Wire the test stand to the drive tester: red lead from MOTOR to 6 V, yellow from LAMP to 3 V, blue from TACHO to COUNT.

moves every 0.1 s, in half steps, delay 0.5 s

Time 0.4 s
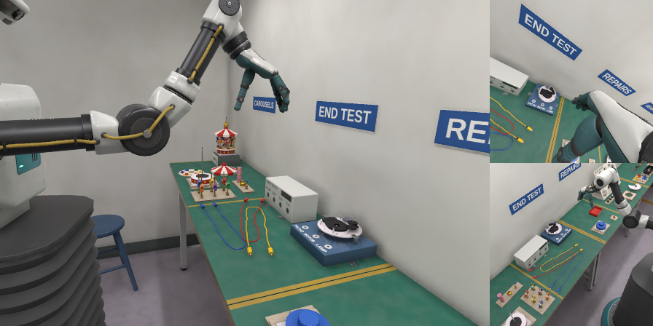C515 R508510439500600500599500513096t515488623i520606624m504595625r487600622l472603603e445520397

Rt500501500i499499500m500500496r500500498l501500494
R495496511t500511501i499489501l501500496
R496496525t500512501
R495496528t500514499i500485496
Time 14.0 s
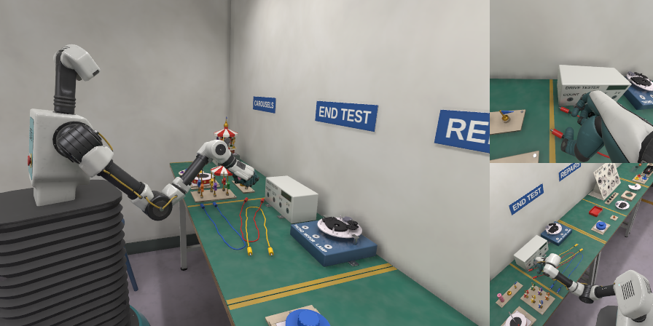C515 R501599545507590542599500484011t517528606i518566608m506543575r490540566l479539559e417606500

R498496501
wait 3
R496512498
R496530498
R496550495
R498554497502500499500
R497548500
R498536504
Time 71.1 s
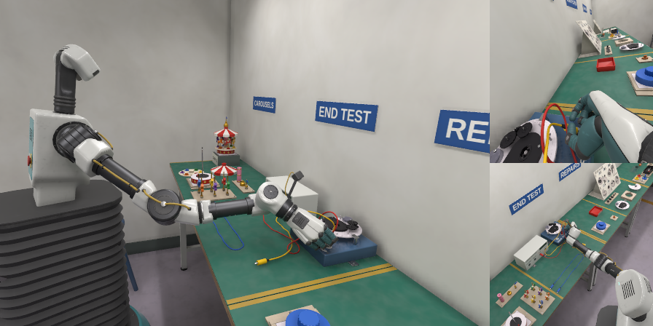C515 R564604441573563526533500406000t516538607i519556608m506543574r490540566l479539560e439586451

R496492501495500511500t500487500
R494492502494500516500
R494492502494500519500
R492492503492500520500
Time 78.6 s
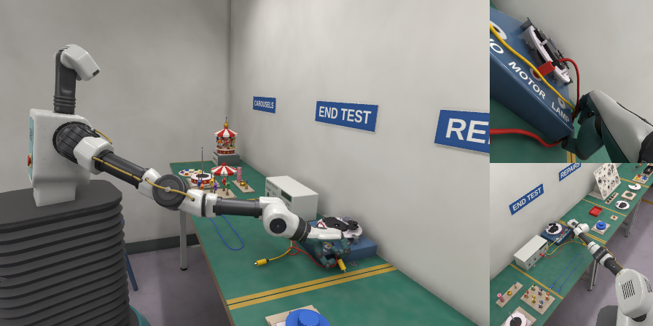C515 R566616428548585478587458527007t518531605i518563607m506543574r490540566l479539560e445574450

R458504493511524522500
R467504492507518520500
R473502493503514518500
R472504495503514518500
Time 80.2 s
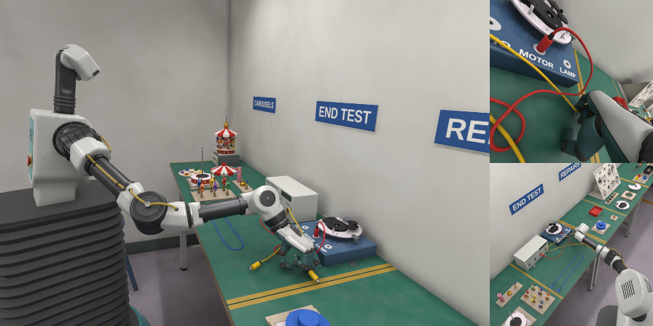C515 R535621424496598481597499474012t517527606i518566608m506543574r490540566l479539559e434583433

R510464510492506479500
R508452511490510480500
R502446513491514487500
R494448512492516496500
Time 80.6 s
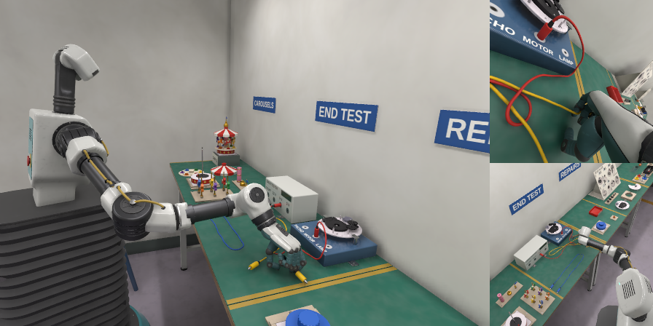C515 R527621423494598479594499467012t517527606i518566608m506543574r490540566l479539559e427579421

R493462510494510502500
R494480505497506502500
hold
hold
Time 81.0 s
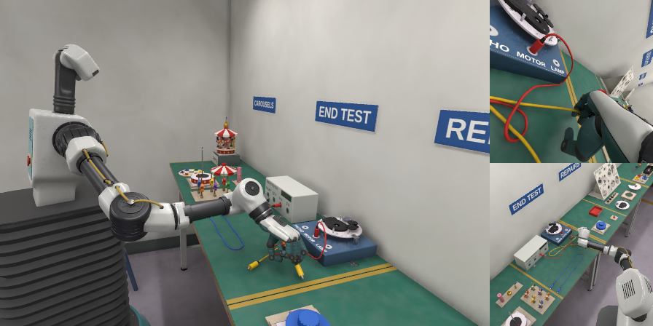C515 R529614424506596474591484463012t517527606i518566608m506543574r490540566l479539559e426579419

hold
R496496501
hold
hold
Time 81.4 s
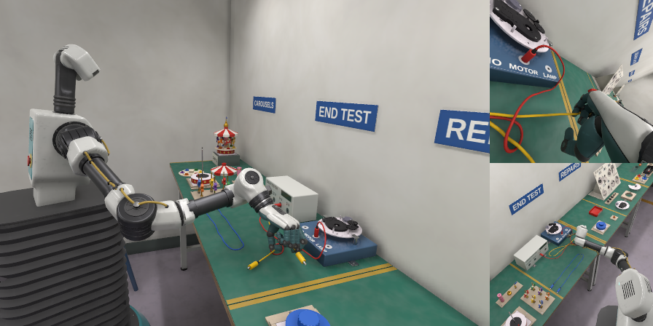C515 R529608426504595470589483457012t517527606i518566608m506543574r490540566l479539559e429582424

hold
hold
hold
R500496500
hold
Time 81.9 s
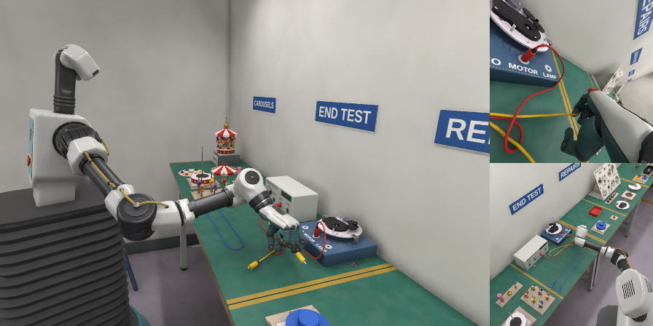C515 R528609426504595470589483457012t517527606i518566608m506543574r490540566l479539559e429582424

hold
hold
hold
hold
R504498495496486505500
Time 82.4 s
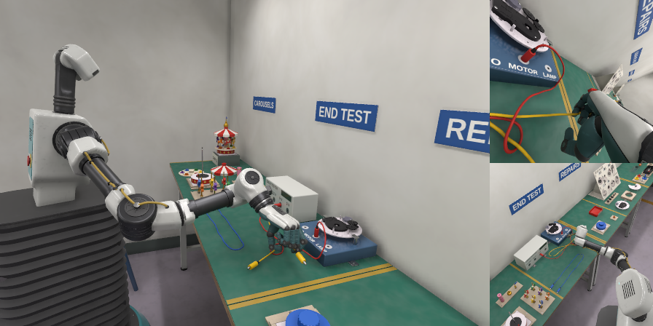C515 R529609426504595470589483457012t517527606i518566608m506543574r490540566l479539559e429582425

R510504493493474510500
R516510491492468513500
R520516493489468513500
R520520490487468512500
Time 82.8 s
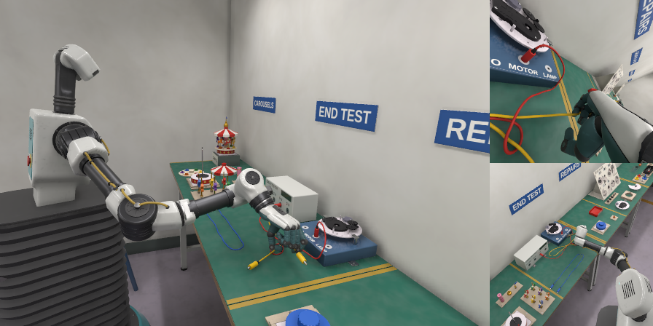C515 R529609426504595470589483457012t517527606i518566608m506543574r490540566l479539559e429582425

R517524490484468512500
R512524489484468512500
R503524488485470511500
R494522485484472509500
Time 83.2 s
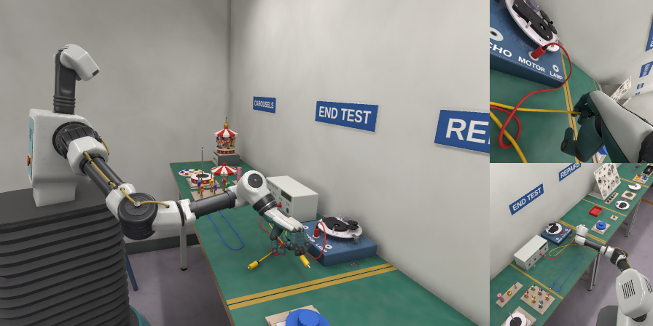C515 R532610424502594467596488473012t517527606i518566608m506543574r490540566l479539559e429581425

R482520481485474506500
R472512481485482503500
R463506480486490501500t499494500i499506500
R461502484487498499500t498487502i498513501
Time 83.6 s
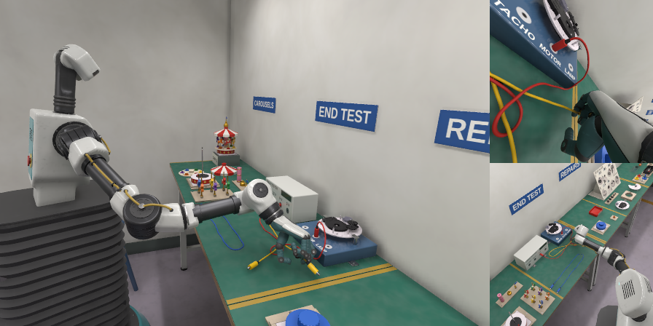C515 R535616422503590457600495496012t517527606i518566608m506543574r490540566l479539559e431583429

R463498487489502498500
R475494493
R488490497
R496486501
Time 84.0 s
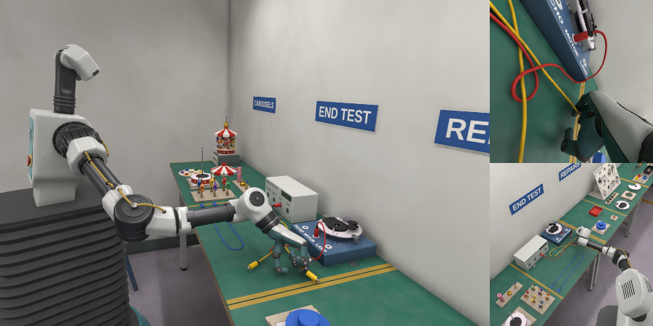C515 R532620418506585448599500511012t517527606i518566608m506543574r490540566l479539559e427582423

R497484502
R499482506503504500500i499501501
R500480507504508499500
R501480509508510497500
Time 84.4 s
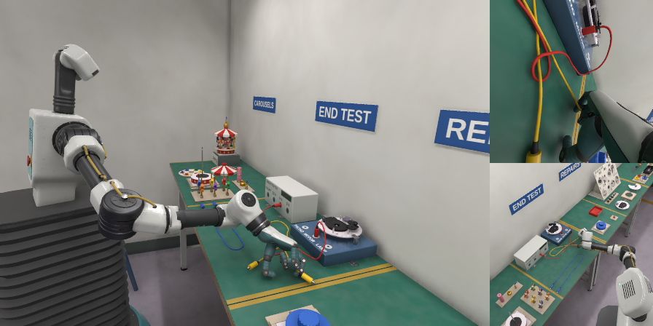C515 R527620415507582443599499511031t515515608i516579609m506543575r490540566l479539559e423575413

R501476512508510494500
R497470517514514492500
R496462522520518490500
R495460521520520493500i500500499
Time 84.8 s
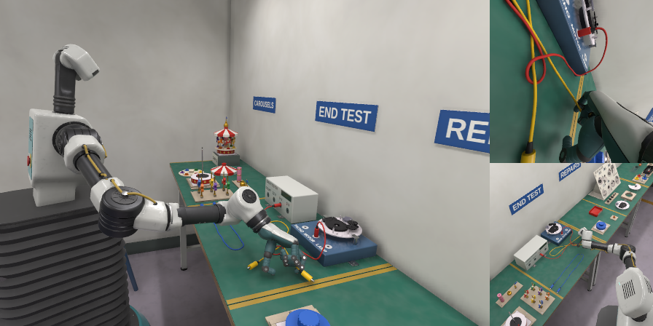C515 R527618416505583444600500509032t515515608i515579609m506543575r490540566l479539559e424573413

R494464522516518496500
R494468522513518498500
R493468525513518498500
R490460534516522498500
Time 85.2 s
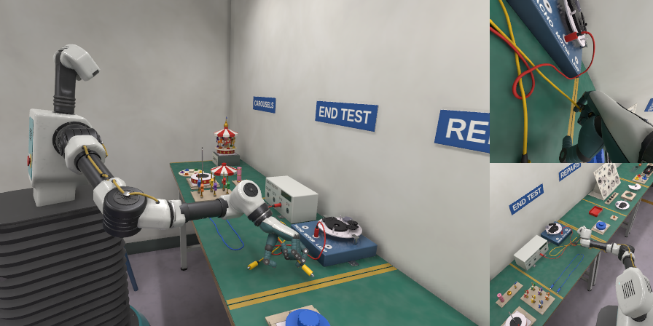C515 R528614419504587450600495500032t515515608i515580610m506543575r490540566l479539559e425573414

R488452541518526494500i500499500
R489464533514520495500
R492480516506512498500
hold
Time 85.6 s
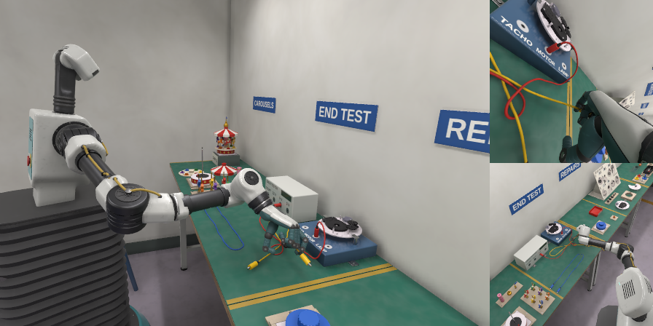C515 R527608424501592460599493487032t515515608i515580609m506543575r490540566l479539559e427572415

hold
hold
hold
hold
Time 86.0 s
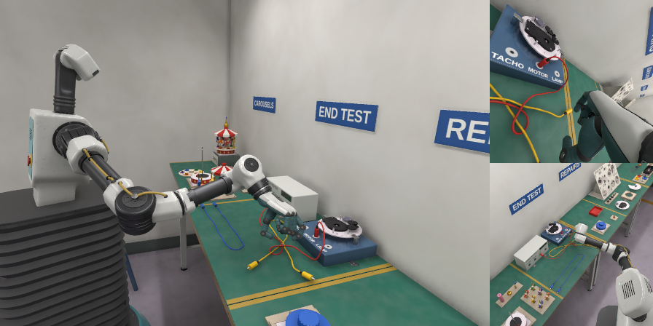C515 R526601431499595470596493472031t515515608i516579609m506543575r490540566l479539559e430576421

B504491495
B509477486
B514463476
B517455471
B517454472
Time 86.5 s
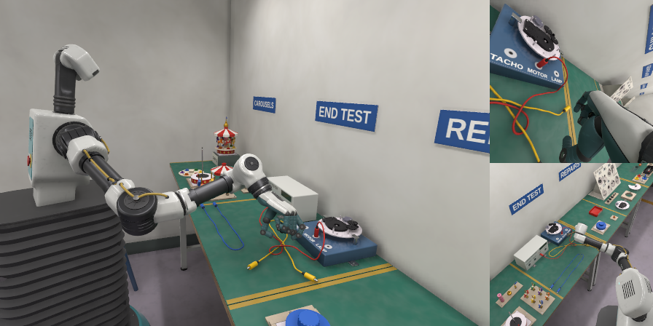C515 R526601431498595470595493471031t515515608i516579609m506543575r490540566l479539559e430577423

B514463477
B508478486
hold
hold
